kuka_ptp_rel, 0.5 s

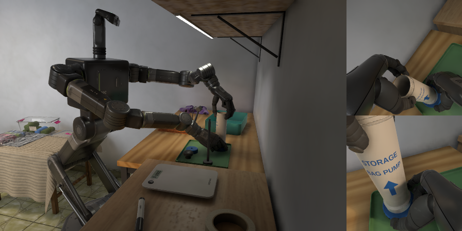R joints 69 -5 -86 55 -158 38 -67, 621 199 20, 15 68 -72, 98 -22 0, 44, tips 16 7 125, 16 87 126, 6 45 63, -10 43 56, -22 42 51. L joints 86 40 -72 87 58 -74 41, 622 206 173, -1 1 -100, -100 7 1, 41, tips 16 -19 124, 24 -75 126, 6 -76 125, -9 -40 59, -21 -40 54. Torso joints 248. Base. Camera 1055 -818 437, -55 80 -24, 82 57 1

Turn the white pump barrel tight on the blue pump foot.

R: GRIP(29.2)
L: PTP_REL {A1 -1.10, A2 -5.13, A3 7.35, A4 -22.33, A5 32.98, A6 -3.97, A7 -70.10}
L: GRIP(41.1)
L: SET_thumb({thumb_x 0.0, thumb_y 18.1, thumb_z 2.2})
L: SET_index({index_x 1.1, index_y -10.1, index_z 1.3})
L: SET_middle({middle_x -0.1, middle_y -9.0, middle_z 2.1})
L: SET_ring({ring_x 0.1, ring_y -0.2, ring_z 1.1})
L: SET_little({little_x -0.3, little_y 0.0, little_z 0.5})
